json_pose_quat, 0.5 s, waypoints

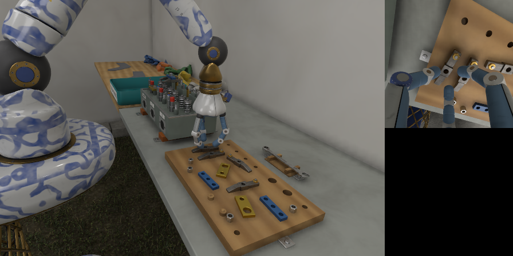R 480 -40 35, 1 0 -100, -12 -99 0, 32, tips 0 -24 146, 21 12 147, -21 12 146. Base. Camera 163 -577 354, 41 82 -41, 90 -43 4
{"arm": {"position": [0.480, -0.040, 0.035], "rotation": [0.002, 0.998, -0.059, 0.003], "gripper": 0.032, "thumb": [0.000, -0.024, 0.146], "index": [0.021, 0.012, 0.147], "middle": [-0.021, 0.012, 0.146]}, "base": [0.000, 0.000, 0.000]}

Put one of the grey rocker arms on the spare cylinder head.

{"arm": {"position": [0.481, -0.038, 0.017], "gripper": 0.033, "thumb": [0.000, -0.023, 0.146]}}
